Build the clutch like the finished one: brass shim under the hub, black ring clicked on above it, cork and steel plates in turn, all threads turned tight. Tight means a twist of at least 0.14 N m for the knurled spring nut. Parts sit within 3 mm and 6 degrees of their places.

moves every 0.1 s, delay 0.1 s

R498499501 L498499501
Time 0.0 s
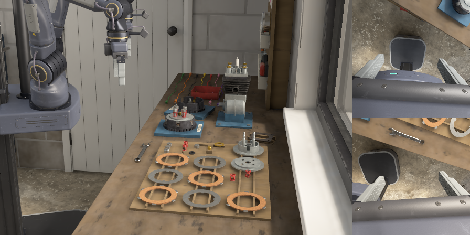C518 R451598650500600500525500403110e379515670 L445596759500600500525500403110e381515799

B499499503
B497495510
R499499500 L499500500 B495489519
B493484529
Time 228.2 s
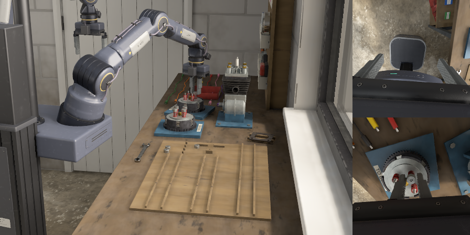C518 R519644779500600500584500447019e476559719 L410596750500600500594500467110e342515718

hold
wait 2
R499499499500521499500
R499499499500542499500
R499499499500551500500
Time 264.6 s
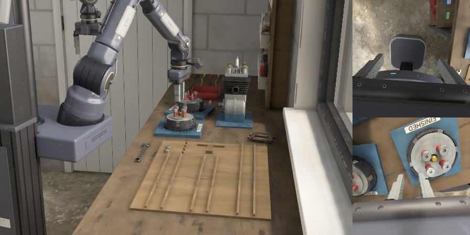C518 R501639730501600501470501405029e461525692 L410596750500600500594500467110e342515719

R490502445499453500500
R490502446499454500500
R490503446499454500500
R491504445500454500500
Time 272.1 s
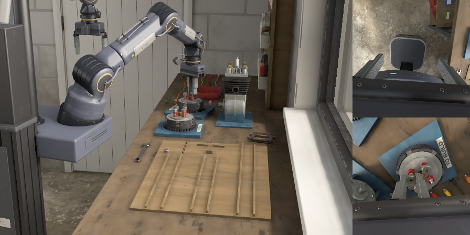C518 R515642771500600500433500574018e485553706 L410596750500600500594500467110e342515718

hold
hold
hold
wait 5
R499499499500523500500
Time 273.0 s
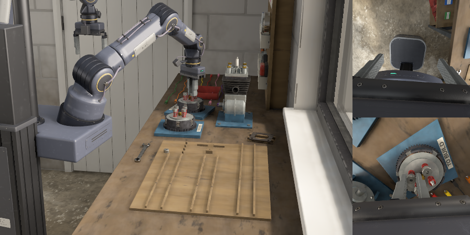C518 R515644771500600500433500574018e485553706 L410596750500600500594500467110e342515718

R499499500500546500500
R499499500500555500500
R499499500501556500500
R499499500501558500500
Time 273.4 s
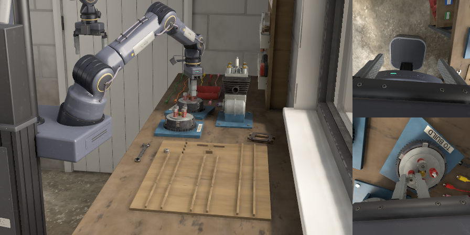C518 R515644771500600500479500598018e483552708 L410596750500600500594500467110e342515718

R499499500500557500500
R499499500500556500500
R499499500500557500500
R499499500500557500500
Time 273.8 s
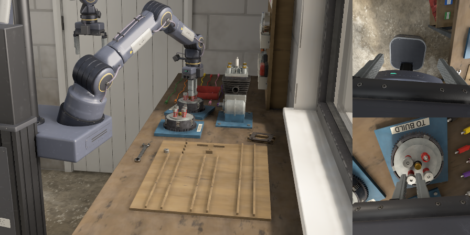C518 R515644771500600500559500581018e479551710 L410596750500600500594500467110e342515718

R499499500500558500500
R499499500500557500500
R500499499500556500500
R500499499500557500500
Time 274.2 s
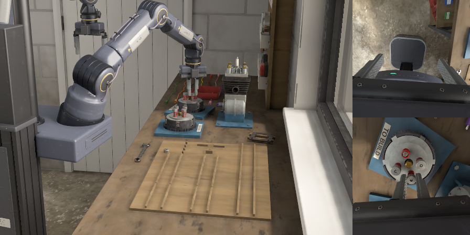C518 R515644771500600500599500510018e475550714 L410596750500600500594500467110e342515718

R499499499500556500500
R499499499500556499500
R499499499500556500500
R500499499500558500500e487503512
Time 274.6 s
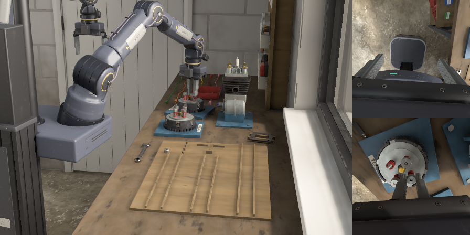C518 R515644771500600500575500434018e471550717 L410596750500600500594500467110e342515718

R499499499500557500500
R499499499500558499500
R499499499500557499500
R499499499500556500500
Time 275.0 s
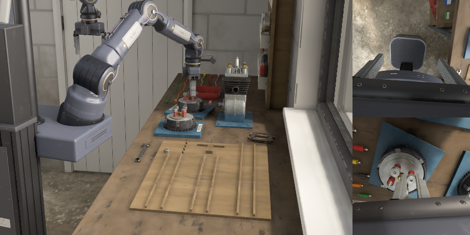C518 R515644771500600500500500400018e465550721 L410596750500600500594500467110e342515718

R499499499500557500500
R499499499500556500500
R499499499500557499500
R499499499500557499500
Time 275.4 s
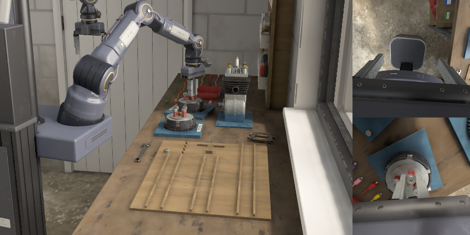C518 R515644771500600500426500432018e461552725 L410596750500600500594500467110e342515718

R499499499500556500500
R499499499500556500500
R499499499500554500510
R499499499500535500507
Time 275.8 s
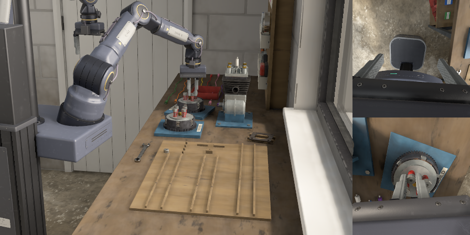C518 R515644771500600500400500509018e457554728 L410596750500600500594500467110e342515718

hold
hold
R499499500500496499500
R499499500500477499500e501500499
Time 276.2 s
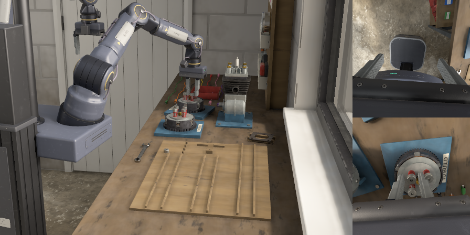C518 R515644771500600500408500539028e456555729 L410596750500600500594500467110e342515718

R499499499500456500500
R499499499500446500500
R500499499500443500500
R499499499500443500500
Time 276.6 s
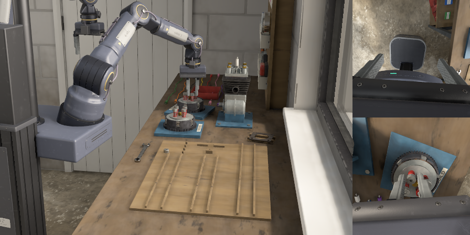C518 R515644771500600500401500487025e458554727 L410596750500600500594500467110e342515718

R499499499500443500500
R499499499500444500500
R499499499500444500500
R499498499500443500500e509499494
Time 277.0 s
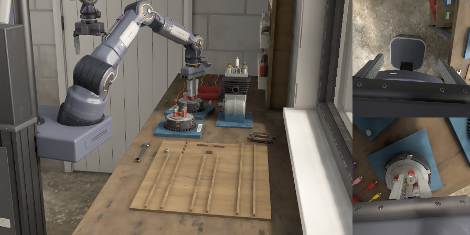C518 R515644771500600500443500418025e463551723 L410596750500600500594500467110e342515718

R499499500500444500500
R499499500500444500500
R499499499500445500500
R499499499500443500500
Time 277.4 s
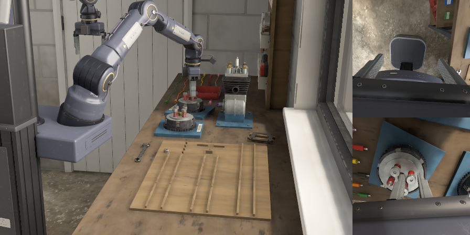C518 R515644771500600500522500402025e467550720 L410596750500600500594500467110e342515718

R499499499500444500500
R499498500500444500500
R499499500500444500500
R499499499500444500500
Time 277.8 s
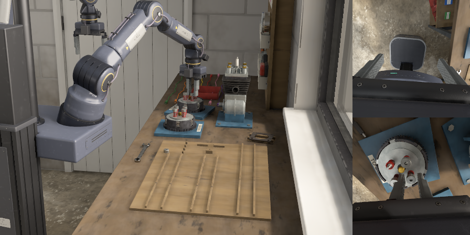C518 R515644771500600500587500451025e472550716 L410596750500600500594500467110e342515718

R499499499500444500500
R499499499500443499500
R499499499500444499500
R499498500500443500500
